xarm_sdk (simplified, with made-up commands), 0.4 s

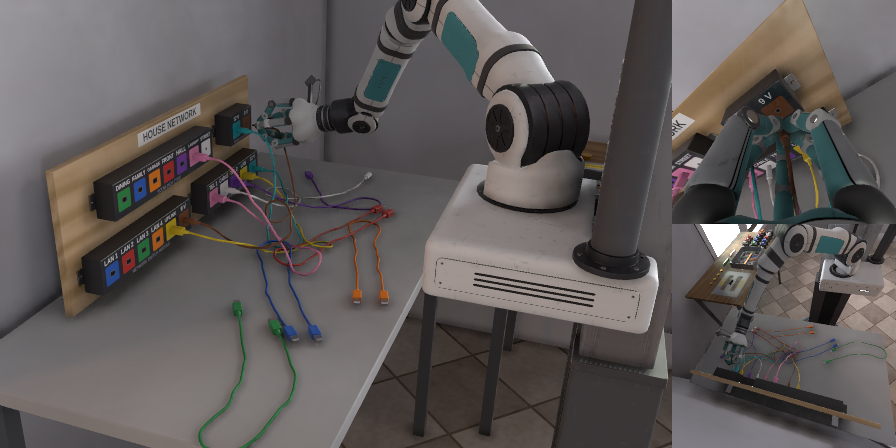R 698 -475 180, 97 -2 -24, -24 1 -97, 7, tips 0 -12 143, 10 -3 142, 7 8 142, -7 8 142, -11 -4 143. Base. Camera -2 1071 707, 29 -86 -41, -94 -33 3
arm.set_servo_cartesian([698.0, -475.0, 180.3, -104.1, 0.2, -91.4])
arm.set_gripper_position(36)
arm.move_thumb(0.0, -12.0, 143.0)
arm.move_index(10.4, -3.3, 142.2)
arm.move_middle(6.9, 8.4, 141.9)
arm.move_ring(-7.3, 8.4, 141.8)
arm.move_little(-10.7, -3.9, 142.8)
base.move(0.0, 0.0, 0.0)

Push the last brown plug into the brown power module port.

arm.set_servo_cartesian([697.7, -473.8, 181.4, -104.1, 0.2, -91.4])
arm.set_gripper_position(92)
arm.move_thumb(0.0, 9.3, 127.2)
arm.move_index(-18.9, 6.2, 116.0)
arm.move_middle(-12.0, -16.5, 116.0)
arm.move_ring(11.5, -16.3, 115.9)
arm.move_little(19.8, 6.7, 115.7)
